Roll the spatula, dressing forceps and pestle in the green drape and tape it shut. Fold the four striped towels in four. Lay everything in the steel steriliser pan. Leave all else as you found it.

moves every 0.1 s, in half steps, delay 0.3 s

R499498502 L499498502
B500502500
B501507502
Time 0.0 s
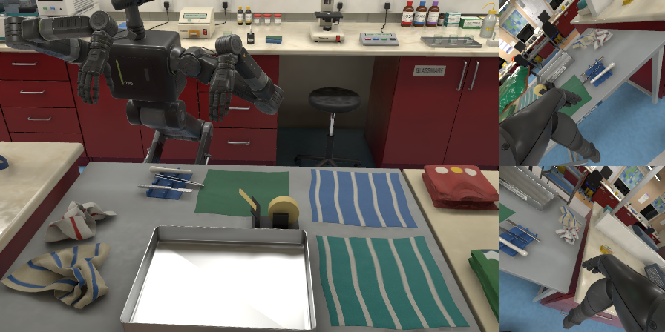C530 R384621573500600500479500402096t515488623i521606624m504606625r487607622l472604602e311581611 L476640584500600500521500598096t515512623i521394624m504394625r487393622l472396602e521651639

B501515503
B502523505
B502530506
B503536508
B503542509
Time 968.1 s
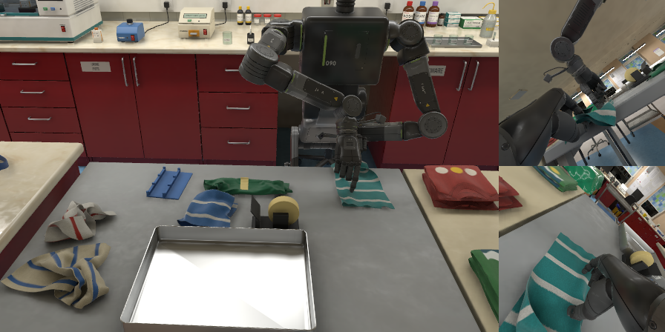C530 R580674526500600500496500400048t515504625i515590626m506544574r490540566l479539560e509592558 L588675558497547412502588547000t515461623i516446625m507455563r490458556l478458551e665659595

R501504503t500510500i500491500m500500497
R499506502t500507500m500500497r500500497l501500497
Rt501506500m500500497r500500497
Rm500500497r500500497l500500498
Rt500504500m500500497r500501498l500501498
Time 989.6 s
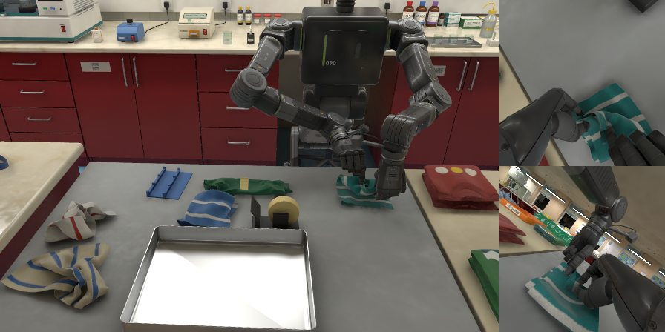C530 R585668517516579441515439422000t516538623i516554624m507545563r490543556l478542551e501612564 L595671505503579562503438578000t516461624i517447624m507455562r490457556l478458551e642621557

R484486488527500485500
R485492489526502483500
R485494489524502482500
R485496489524502479500t501510497
R485496489522504478500
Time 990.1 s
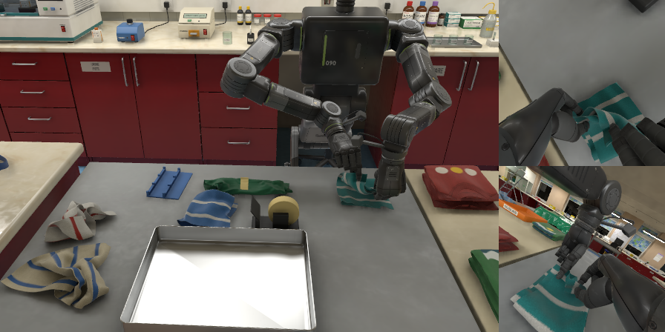C530 R581663514526588460509457410000t516538623i517554624m507545563r490543556l478542551e492603566 L595670505503579562503438578000t516461624i517447624m507455562r490457556l478458551e642621557

R487498490523504481500
R487498490523502481500i502491497e482486508
R488498489523502481500e484484507
R487500490524504479500e487486506
R488498489524504479500t500511496i501490496
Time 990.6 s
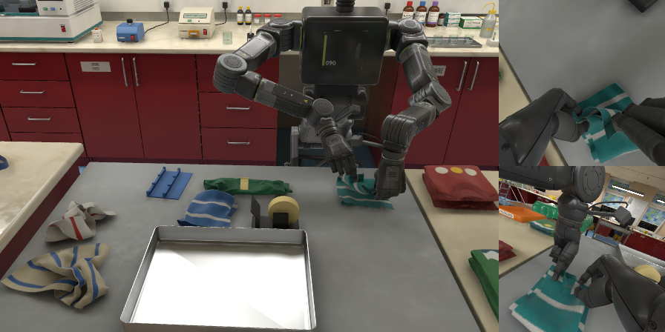C530 R578662512539589476501473404000t516538624i516554624m507545563r490543556l478542551e487602569 L595671505503579562503438578000t516461624i517447624m507455562r490457556l478458551e642621557

R488502489524502479500
R489508487523502481500
R488514489523502481500
R491518488523500481500
R491522488523500481500
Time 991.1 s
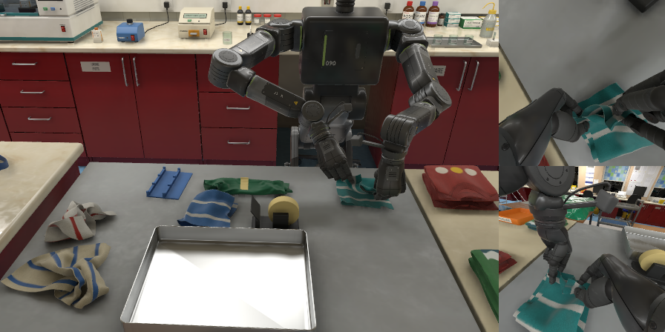C530 R576663510554584492496494400000t515538624i517553624m507545563r490543556l478542551e484598570 L595671505503579562503438578000t516461624i517447624m507455562r490457556l478458551e642621557

R494522490521500484500
R493520492517502487500
R497514494513502489500
R497512498509502492500e520478486
R498504499e515482490
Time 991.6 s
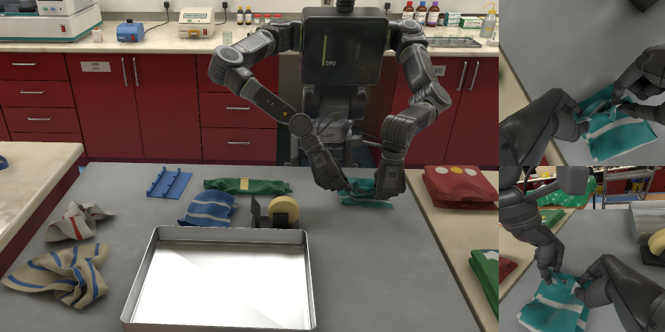C530 R574668507567574507496514401000t515538624i517553624m507545563r490543556l478542551e485596569 L594671505503579562503438578000t516461624i517447624m507455562r490457556l478458551e642621557

Re507490495
hold
hold
hold
hold
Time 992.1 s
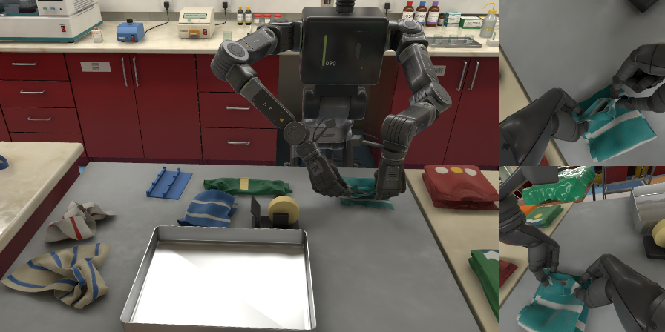C530 R573670506571569512496521402000t515538624i517553624m507545563r490543556l478542551e488592567 L595670505503579562503438578000t516461624i517447624m507455562r490457556l478458551e642621557

Rt501510497i501492497m500500501r500500501
R500498500t500505499i500497499m500501503r500498503l501498502
Rt500497500i499505501m500499508r500498505l501498505
Rt500495500i499508501m500498509r500498508l501498507
R502496501t500494501i499508501l500499506
Ri500504501m500499503r500500504
Rt500495500i499504500m499500502r500500502
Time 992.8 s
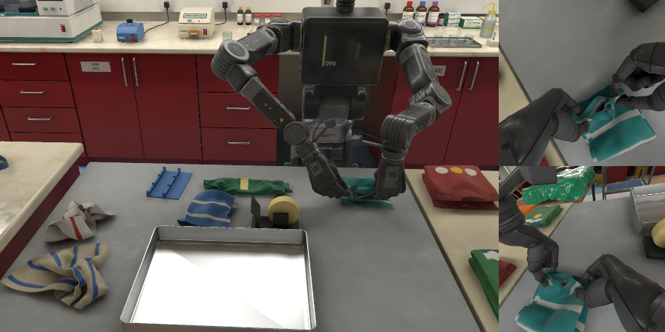C530 R573670505571569512495521402000t515537624i516556625m507544568r490541560l479539555e488592567 L595671505503579562503438578000t516461624i517447624m507455562r490457556l478458551e642622557

hold
hold
Rt500499500
R500498500t500499500i500502500
R498500496496500500500t500499500
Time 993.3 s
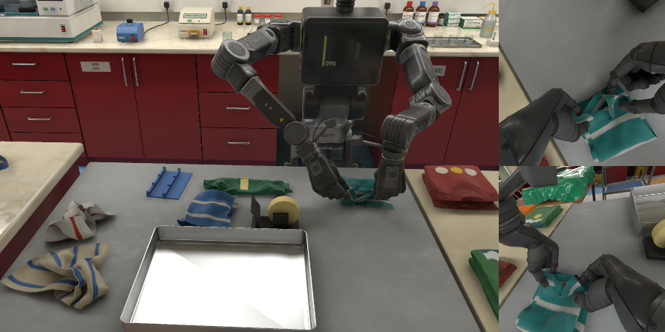C530 R573670505571569512495521402009t515530624i515563625m506543574r490540566l479539559e488591567 L595671505503579562503438578000t516461624i517447624m507455562r490457556l478458551e642622557

R493500492493500500500t500496500i500504500
R488502489490500501500
R487498483486500504500t500497500i499504500
R486498480485500510500t500498500
R487496479482502515500t500498500i500503500 Lt501490497i501509497m500500501r499500501
R490494478484502516500 Lt500495499i500504499m500500504r500501504l501502503
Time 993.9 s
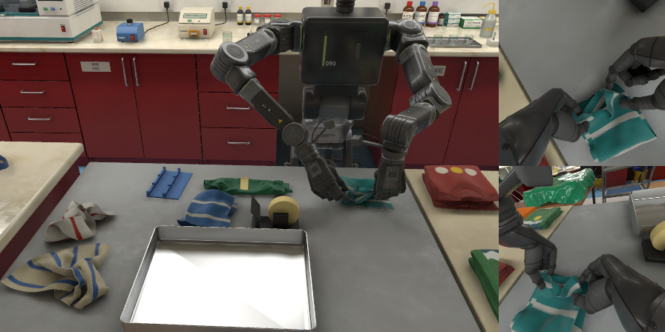C530 R571670503571570509496517402014t515526624i515567625m506543574r490540566l479539559e487594568 L595671505503579562503438578000t516461624i517447624m507455562r490457556l478458551e642622557

R492494482485504514500 L502496501t500504500i499495500m499501509r500502508l501502506
R497494485489502512500 Lt500506501i499493501m499501506r500501506l501502507
R500496493492502509500t500499500 L500496500t500508501i499491501
R502492497492502509500 L500498500t500507501i499492501m500500502r500500502l500501503
R500488500491504511500t500498500i499501500 L501498498r500500502
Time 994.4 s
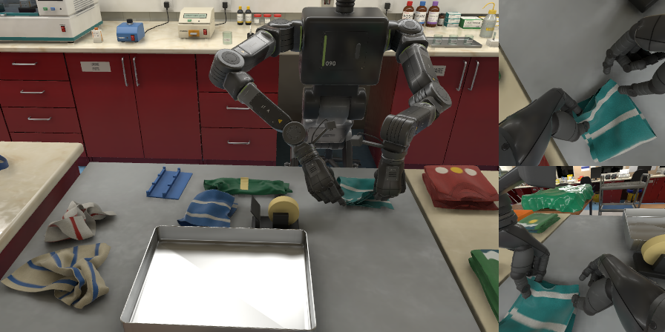C530 R568670497563578499494503400018t515524624i515570625m506543574r490540566l479539559e485599569 L595670505503579562503438578000t515462624i516445624m507456567r490459560l479460554e642622557

R499484502489504515500 L501498498t500503500m500500502
R498480503487504518500t501498500i500503500 L501498494497500501500t500504500i500497500m500500502r500501501
R495474504484506523500i500502500 L502498489496500500500i500497500m500500502r500501501
R493468505483508525500t500497500i500503500 L502498485493500500500t500504500i500497500
R490464506482506527500 L501496482490500501500t500503500i500497500
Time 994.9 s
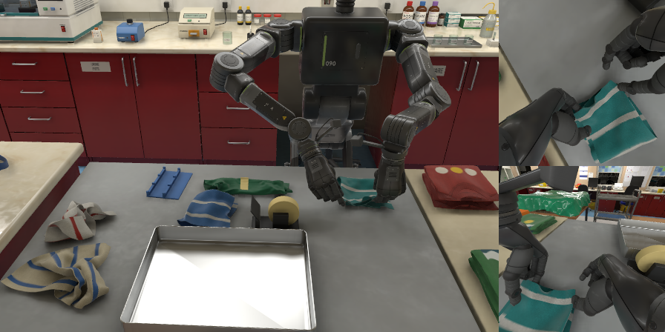C530 R567668496554584490491494401020t515522624i515571625m506543574r490540566l479539559e485601570 L594670504503579562503438578011t515471625i515435626m506456572r490459565l479461560e641621557

R485462510484500528500t500494500i500505500 L500496477486500501500t500503500i500496500
R481462517486496529500 L501494475481500501500
R478460526488494530500t500496500i500505500e488460505 L501494475481500501500t500502500
R473456535488494530500t500495500i500505500e480456511 L502494480486500501500
R471456539489494526500e478458515 L501492487488500500500t500502500i499499500
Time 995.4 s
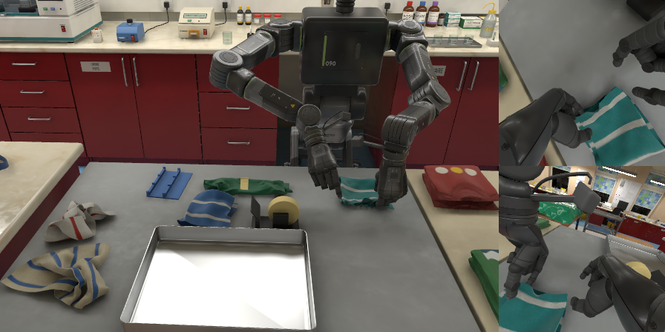C530 R564662496536590477490479403026t515518624i515575625m506543574r490540566l479539559e484599570 L594670499502582557503443582018t515476625i516431626m506456574r490460566l479461560e640620557

R471462539491494523500t500495500i500504500 L501490491488500500500
R477468533492496518500i500504500 L500484496486500501500t500502500i500498500
R483474525494496515500t500497500 L505478496483500502500i500499500
R490484517 L508470498478500501500t500503500i500497500
L511462502471500502500
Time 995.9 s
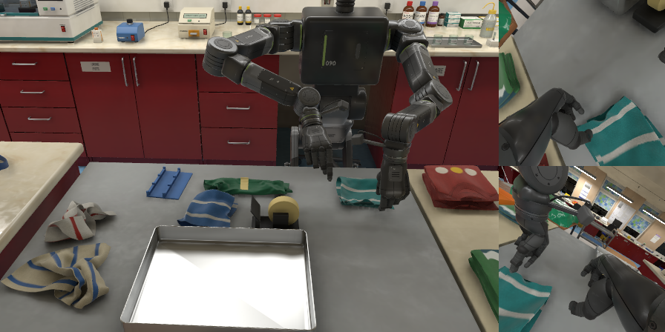C530 R556651504515594468502468405038t515510624i515583625m506543574r490540566l479539559e479588574 L594669494502589545504455589021t515478625i515428626m506456574r490460566l479461560e643620557

R500496504499500502500 L512456507468500503500t500504500i500496500
L517450514467500502500t500504500i500496500
L520452521469500501500t500504500
L520456525474500501500t500504500i500496500
L518464524480500502500t500504500
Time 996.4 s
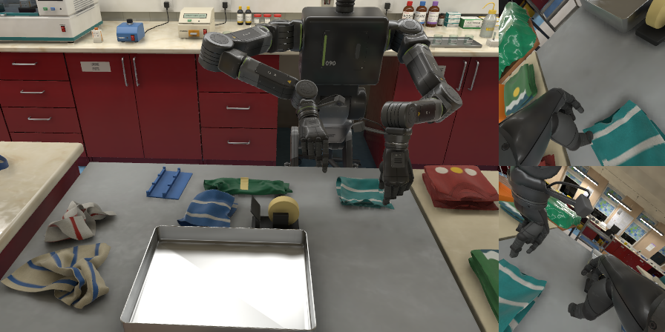C530 R553649507511594466504466406041t515508624i515585625m506543574r490540566l479539559e477587575 L596662493501596527504473596026t515482625i515425626m506456574r490460566l479461560e652623559

L516470521486500501500i500497500e534498508
L511480513490500501500
hold
L501496503
hold
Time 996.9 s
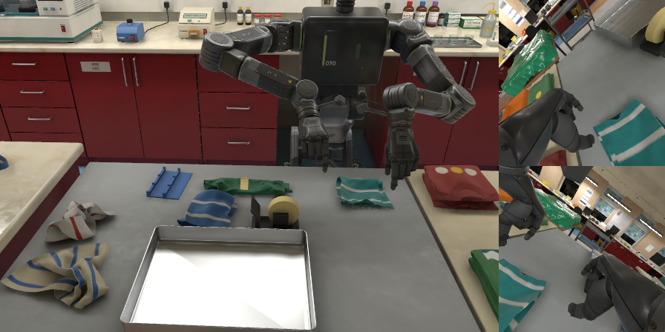C530 R553649507510593466505465406041t515508624i515585625m506543574r490540566l479539559e477587575 L600653497500600506504494600035t515488625i515419626m506456574r490460566l479461560e664625562

hold
L501498503
hold
R500498504 L501498505 B501500500
R502498508 L502498508 B503500500
R503498511 L503498511 B505499500
R505498515 L504498514 B507499500
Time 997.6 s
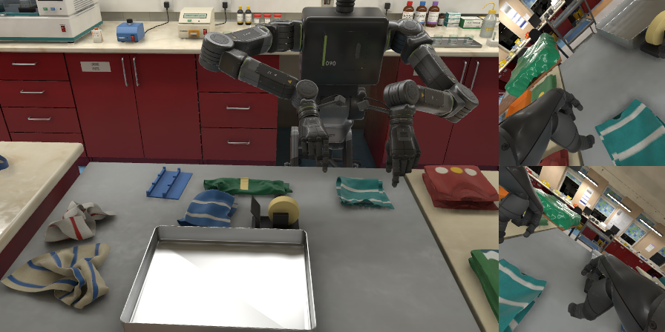C530 R553649507510593466505465406041t515508624i515585625m506543574r490540566l479539559e477587575 L600652498500600504504496600036t515488625i515418626m506456574r490460566l479461560e665625563

R504498521 L505498519 B509499500
R504498525 L507498525 B510499500
R506498526e496494502 L506498529 B512498500
R506498529 L505498531 B513498500
R507498532 L505498531 B514498500
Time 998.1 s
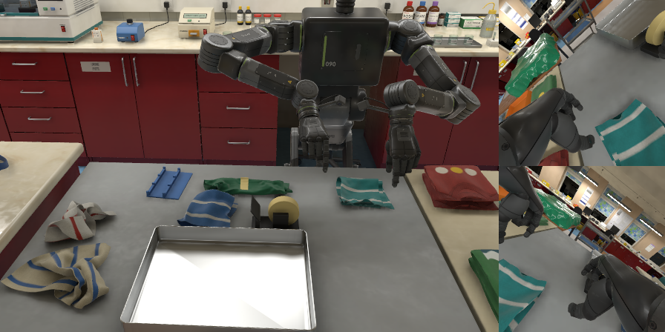C530 R554649507510593466505465406041t515508624i515585625m506543574r490540566l479539559e476588572 L601651497500600504504496600036t515488625i515418626m506456574r490460566l479461560e666625561

R506500534 L506500534 B515498500
R507496536 L507498536 B516498500
R507498536 L507498536 B516498500
R507498536 L507496536 B516498499
R507498536e500500500 L507498536 B515498499
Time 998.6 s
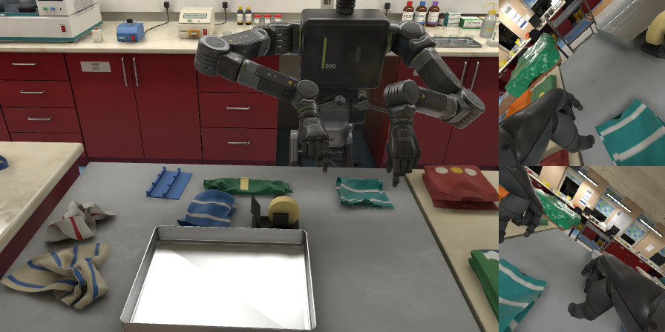C530 R553649507510593466505465406041t515508624i515585625m506543574r490540566l479539559e474588566 L601652497500600503504497600036t515488625i515418626m506456574r490460566l479461560e668627556

R507498536e501496498 L507498536 B515498500
R508498535 L508498535 B514498500
R508498530 L507498532 B513498500
R506498529 L505498528 B512499500
R504498525 L504498525 B511499500
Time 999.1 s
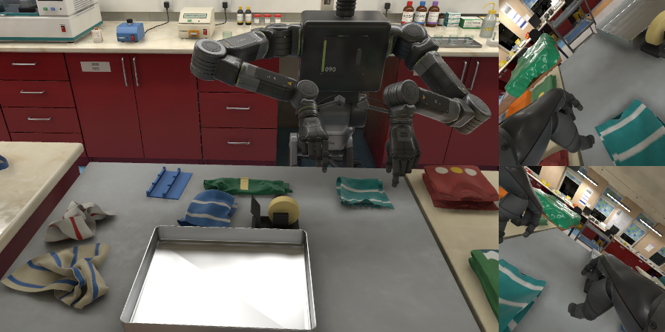C530 R553649507510593466504465406041t515508624i515585625m506543574r490540566l479539559e472588558 L600652497500600503504497600036t515488625i515418626m506456574r490460566l479461560e670629550

R503498523 L505498524 B510499500
R503498518 L503498518 B508499500
R503498515 L503498515 B506499500
R503498511 L503498511
B501500500
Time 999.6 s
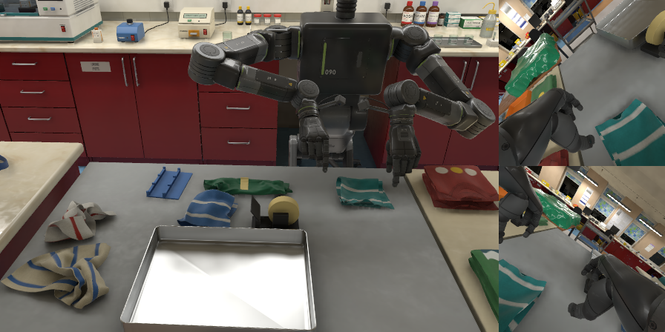C530 R553649507510593466504465406041t515508624i515585625m506543574r490540566l479539559e471589551 L601652497500600504504496600036t515488625i515418626m506456574r490460566l479461560e672631546

hold
hold
hold
hold
hold
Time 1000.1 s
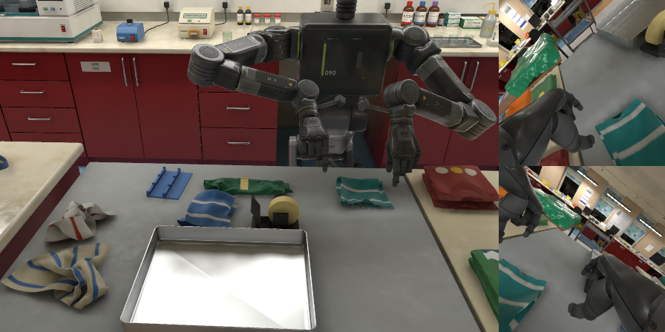C530 R554649507510593466504465406041t515508624i515585625m506543574r490540566l479539559e471590549 L601652498500600504504496600036t515488625i515418626m506456574r490460566l479461560e672631545

hold
R495496504 L500498504500504500500i500499500
R491492504502500501500 L500498507500510500500t501502500i500498500
R485490505503500502500 L499498509500518500500
R482488508503500502500 L498498511497522501500t500503500i500498500
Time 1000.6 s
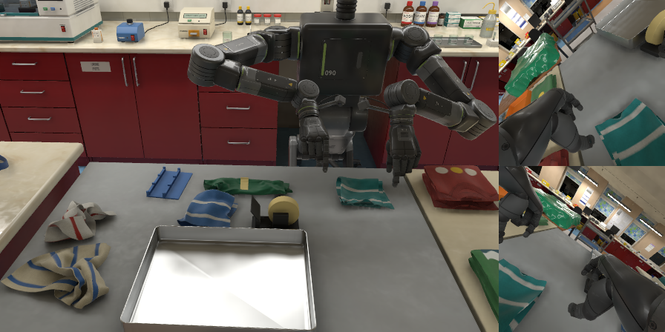C530 R553649507510594466505465406041t515508624i515585625m506543574r490540566l479539559e471590549 L601652498500600504505496600036t515488625i515418626m506456574r490460566l479461560e672631545

R473484510503502502500 L498500515497528501500i500498500
R468482512505502503500 L498500520497534501500t500503500i500497500
R468480512506502506500 L495498520499536502500
R466482511506500506500 L495498520499536502500t500503500i500497500
R466482511507500504500e474480533 L494500522499536502500
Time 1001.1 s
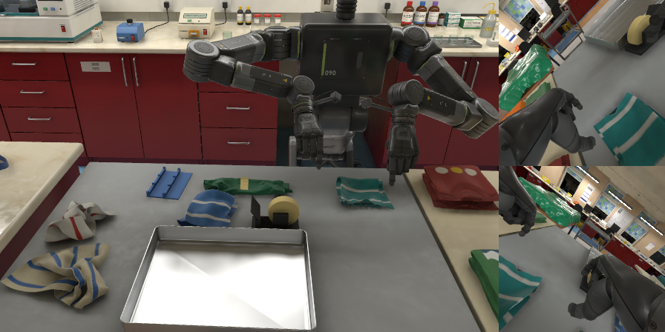C530 R549646508509595469504468405041t515508624i515585625m506543574r490540566l479539559e468588553 L600652500500600503522497597040t515491625i515415626m506456574r490460566l479461560e675631546

R466482511505502503500e471478534 L493500524497538501500t500503500i500497500
R466482511505502503500 L493500524497538501500
R464482510507502504500 L493502524499536502500t500504500i500497500
R464484510507500504500 L492502526499536502500
R465482508504500505500 L492502526499538502500t500504500i500497500
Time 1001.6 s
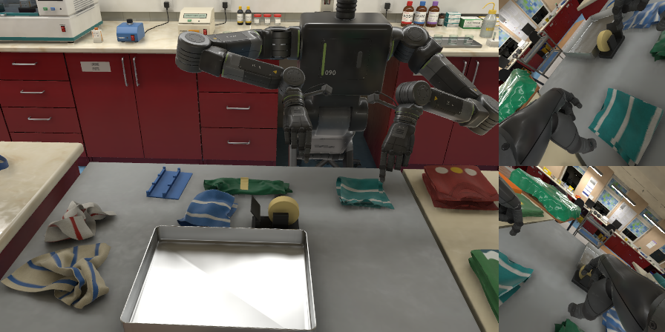C530 R540642511505596473505473404041t515508624i515585625m506543574r490540566l479539559e461583560 L599652505501600501552499586046t515495625i515411626m506456574r490460566l479461560e681629550

R465484508504502505500 L491502527499538502500
R465482508505502503500 L491502527500536500500t500503500i500497500
R465484508505502503500 L489504531500536500500
R464484507503504502500 L486504533500536500500t500503500i500497500
R464486510 L484506537500536500500
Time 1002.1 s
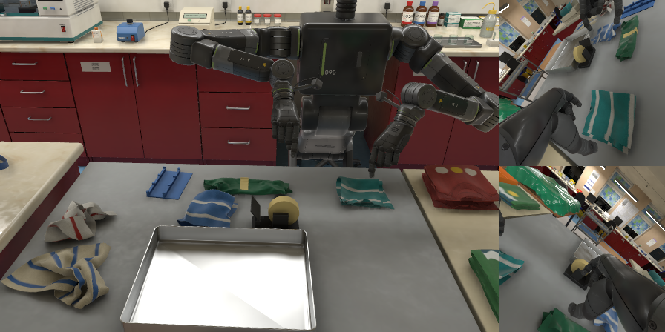C530 R531639513502597478504478403041t515508624i515585625m506543574r490540566l479539559e455581569 L597653511500600500576500565053t515500625i515407626m506456574r490460566l479461560e685628553

R463484509503504499500 L483508538500538500500t500503500i500497500
R464484507503504499500 L481510537502538501500
R464484507502506501500 L482512536502538501500t500503500i500497500
R464486507 L484514532500536500500
R464486507502504501500 L486516529500536500500t500502500i500498500
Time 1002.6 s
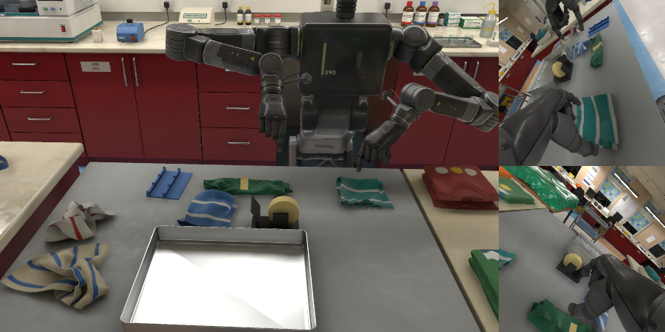C530 R522635515500598481502481402041t515508624i515585625m506543574r490540566l479539559e450581580 L593655519500600499592500538060t515504625i515402626m506456574r490460566l479461560e686628553

R465486505503504499500 L488522525500534500500
R465486505501504498500 L491530520502530501500t500501500i500498500
R469488505500504500500 L494544515502522501500
R475490504 L497552510500512500500t500501500
R482492503502502501500 L499552506500506500500
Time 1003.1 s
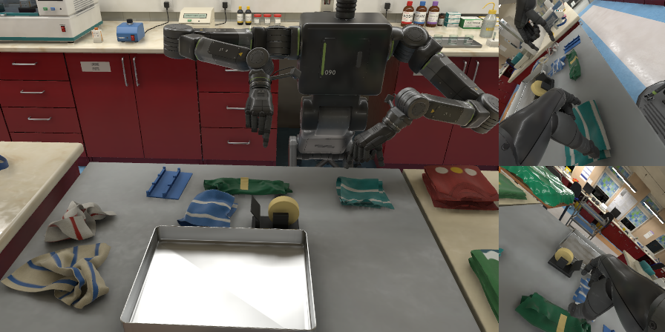C530 R513632516500598482498482402041t515508624i515585625m506543574r490540566l479539559e446583590 L589660526500600500600500509064t515507624i515400626m506456574r490460566l479461560e684629552

R487494502502502501500 L501540503500504500500
R493496500 L502524501
L502508501
hold
hold
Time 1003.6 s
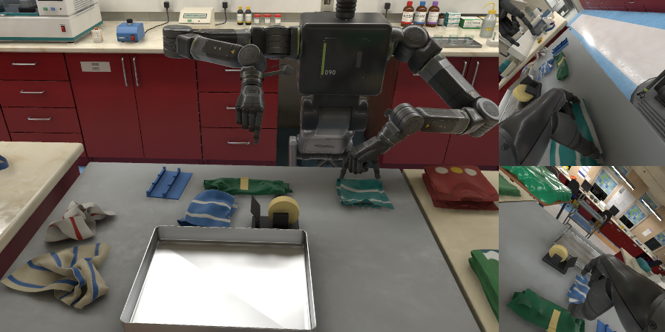C530 R507630517499598483496483402041t515508624i515585625m506543574r490540566l479539559e445585597 L588671528500600500600500499066t515508624i515398625m506456574r490460566l479461560e682634554

hold
hold
L501498498
R503498499
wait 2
L502500501
hold
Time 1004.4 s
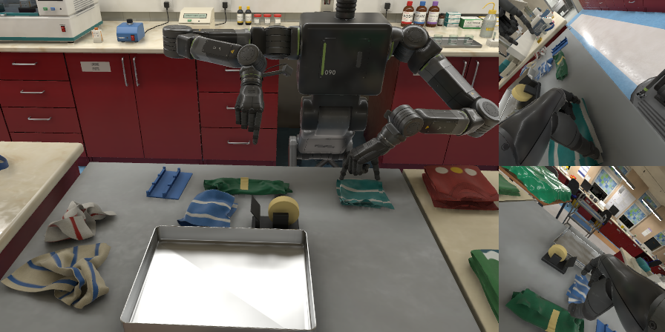C530 R507630517499598483496483402041t515508624i515585625m506543574r490540566l479539559e445585597 L588671528500600500600500500066t515508624i515398625m506456574r490460566l479461560e682634554

L502502501
L502504501
L502506501
L502508501
L503508499
L502508501
L502508501
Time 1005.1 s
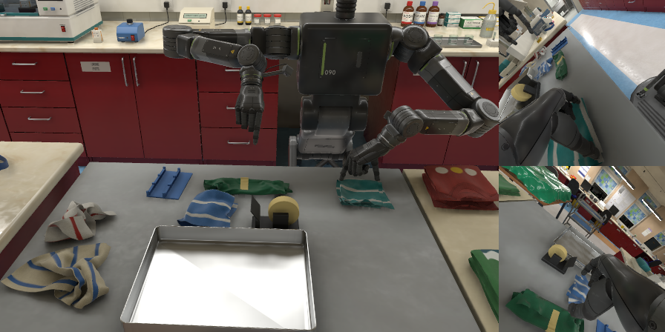C530 R507630516499598483496483402041t515508624i515585625m506543574r490540566l479539559e445585597 L588672528500600500600500500066t515508624i515398625m506456574r490460566l479461560e682635555

L502508501
L501508498
hold
hold
R503500499 L502506501i501501500
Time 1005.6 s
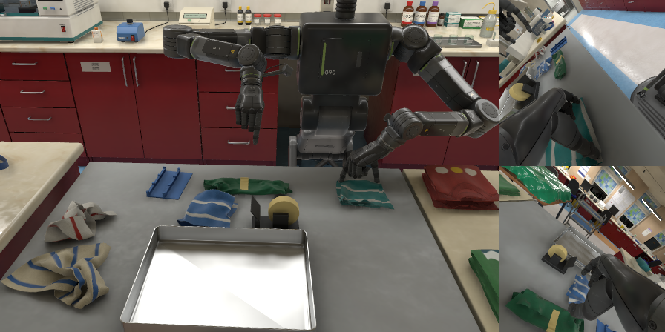C530 R507630516499598483496483402041t515508624i515585625m506543574r490540566l479539559e445585597 L588674528500600500600500499067t515509624i515398625m506456574r490460566l479461560e682635555

L502508501
L502508501500500500500
Li501502501
Lt501498501i500503501
Li500505502
Li500506502
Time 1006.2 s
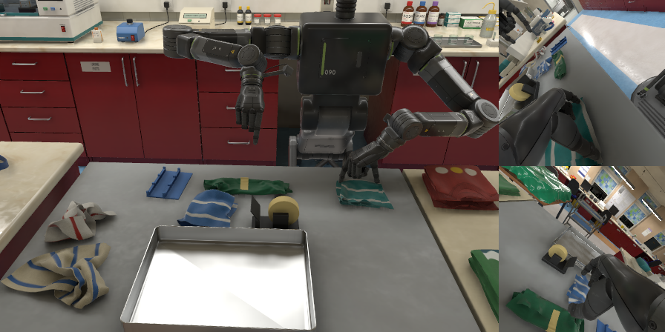C530 R507631517499598483496483402041t515508624i515585625m506543574r490540566l479539559e445585596 L587674528500600500600500499068t515510624i515398624m506456574r490460566l479461560e682635556

L503506499
hold
Lt502497501i501503500
L501506494500498500500i501502500
L499504486500494500500
L499504474500488500500
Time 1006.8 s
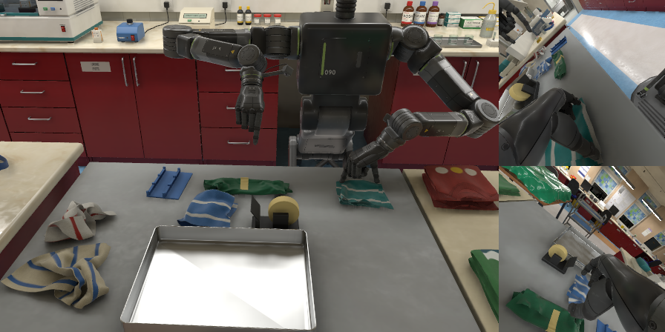C530 R507631517499598483496483402041t515508624i515585625m506543574r490540566l479539559e445585596 L587674528500600500600500499066t515509624i515402626m506456574r490460566l479461560e682635555

L495504465500484500500t499496501i499502500
L491504456500478500500i499502501
L489504450500474500500t498496501i499503501
L490504446500474500500t498496501
L491504444500474500500t498497501
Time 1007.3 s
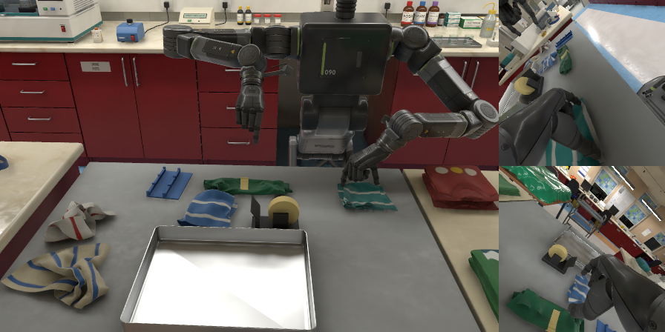C530 R507630517499598483496483402041t515508624i515585625m506543574r490540566l479539559e445585596 L586674523500600500600500508064t517509624i516404626m506456574r490460566l479461560e681636554

L492504445500472500500
L493504448500472500500i499500500
L493504448498472499500t498498500
L493504448498472499500i500499499
L495504449498474499500t499499500i500499499
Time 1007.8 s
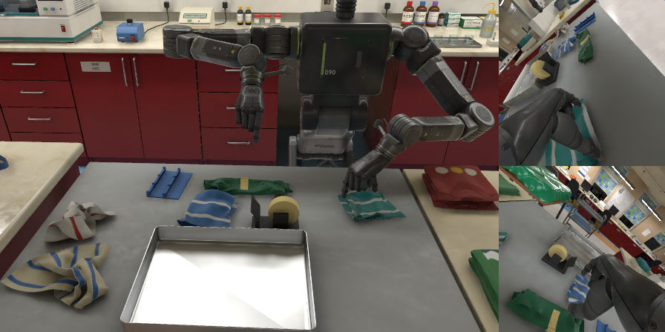C530 R507630517499598483496483402041t515508624i515585625m506543574r490540566l479539559e445585596 L584674510500600501596500530062t515507625i515406627m506456574r490460566l479461560e676636551

L497504450500474500500i500498499
L498504451500472500500i500500501
L499504453499472502500
L498504455497472501500
L498504455498472499500i500501500
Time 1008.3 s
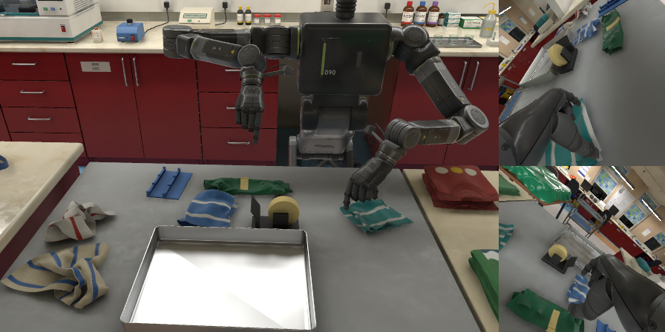C530 R507631516499598483496483402041t515508624i515585625m506543574r490540566l479539559e445585596 L582674498500600501587499550063t514508624i515404626m506456574r490460566l479461560e670637548

L498504455498474499500t501499500i500500499
L498506455500474500500i500498499
L500506456500472500500i500494498
L500504456501472498500t500498501i499492498
L501504454501472498500t500497501i499491497
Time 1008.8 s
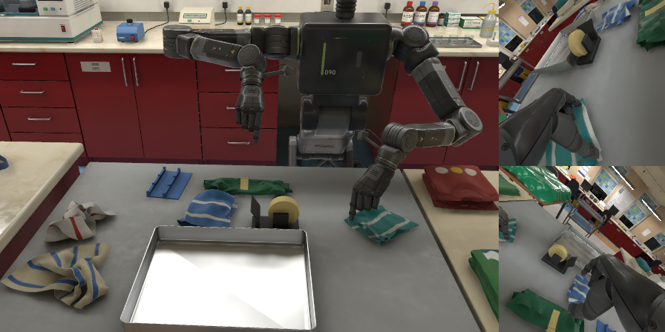C530 R507630517499598483496483402041t515508624i515585625m506543574r490540566l479539559e445585596 L581674487500600500573500568062t515508624i516407627m506456574r490460566l479461560e664638546

L499504453501472498500i499491497
L500504452498472499500
L500504452498474499500i500493498
L501504450498474499500t501496501
L500504447500472500500
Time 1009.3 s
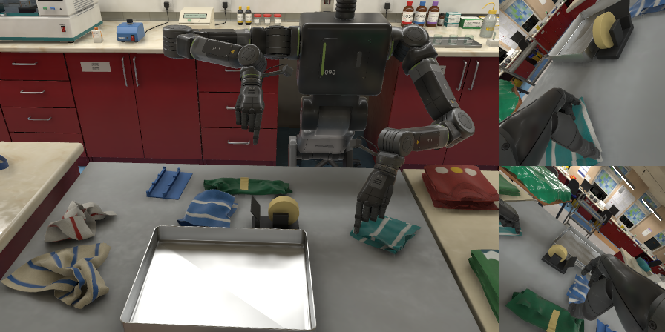C530 R507631516499598483496483402041t515508624i515585625m506543574r490540566l479539559e445585596 L580674476500600501556499583065t515508624i515401626m506456574r490460566l479461560e657638543

L501502445499472502500t501495501
L503502446497472501500t500494502i500501500
L506502446497472501500t500492502i501506502m500500499r500500499l500500499
L508504442497474501500t500487502i501510503m500500497r500500497l500500497
L509504440497474501500i500507502l501500497
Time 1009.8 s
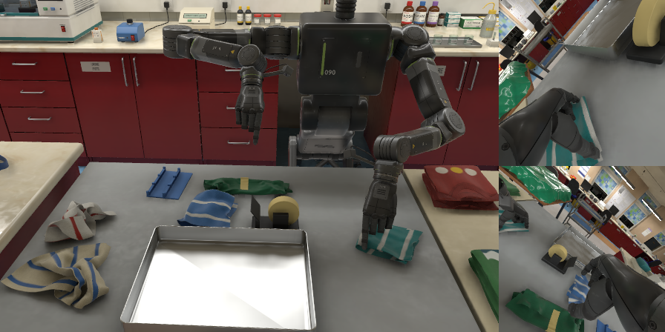C530 R507631516499598483496483402041t515508624i515585625m506543574r490540566l479539559e445585596 L580674464500600501536499593068t515508624i515394624m506456574r490460566l479461560e648635539

L511504441497474501500t500492501i500501500m500500497r500500497
L509506448497476501500t500497500i499497499m500500497r500500497l501499497
L510504455497480498500t501499500i500495499m500500497
L508504463497484498500t501499500r500499499l500499499
L506504473497488501500t500499500i500495499m500501500l500500501
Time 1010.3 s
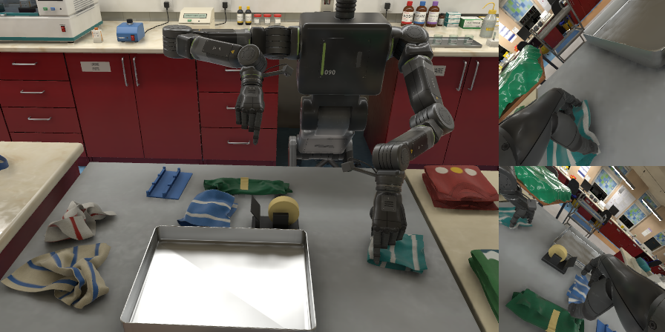C530 R507631516499598483496483402041t515508624i515585625m506543574r490540566l479539559e445585596 L581674450500600501515499599055t515501625i515406627m506456570r490460562l479461556e637630535

L505504487i500497499m500500502r500499501
L505504496497496501500t500498500r500500502l500500502
Lm500500502
Lt501496501m500500502r500500502l500500502
hold
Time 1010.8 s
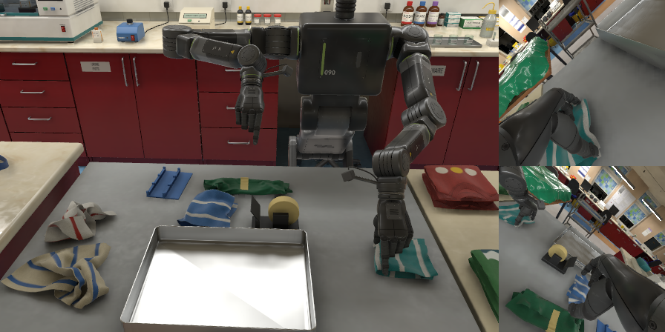C530 R507631516499598483496483402041t515508624i515585625m506543574r490540566l479539559e445585596 L582674444500600501505499600062t514505624i515400626m506456569r490459561l479460556e629625533

L502494501500500500500m500500502
L502486501r500500501
L502472501497500501500t500497500
L502456501495500501500t500501500m500500501r500501501l500501501
L500442512493500500500t500503500i500501500m500500501r500500502
L500436528490500501500t500503500m500500501r500500502l500500501
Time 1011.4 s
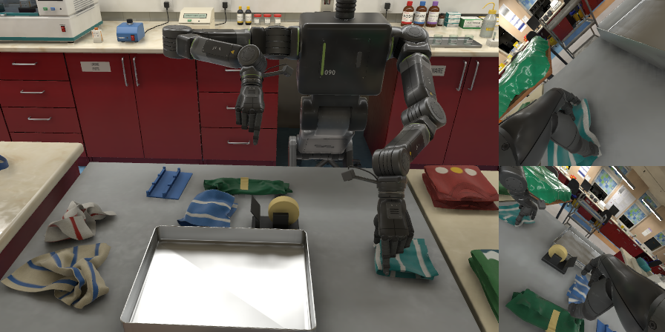C530 R507631516499599483496483402041t515508624i515585625m506543574r490540566l479539559e445585596 L582674444500600502504498600060t515503625i515400625m506456572r490459564l479460558e629624532

L500434544488500500500t500499500i500502500m500500501
L500436560487500502500t500494501i500506502m500500499r500500499
L498438568488500500500t500499500i500502500m500500501r499500500
L496440571488500500500
L493440568488504500500t500498500i500504500m500500499r500500499e533506507
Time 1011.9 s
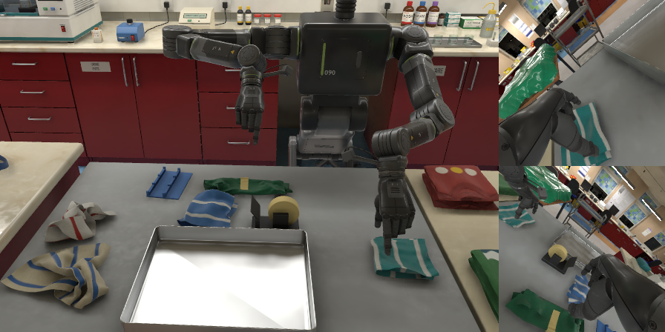C530 R507631516499599483496483402041t515508624i515585625m506543574r490540566l479539559e445585596 L582661447500600494504506600061t515504625i515401625m506456574r490460566l478461559e637626533

L493440565493506500500t500500499i500494498m500499500r501500500e527498502
L490440561496510500500t500497500i500497498m500500501
L487442559497510501500t500497500i500501498m500500501r500500501
L484440560496510500500t500496500
L481442561496510500500t500497500
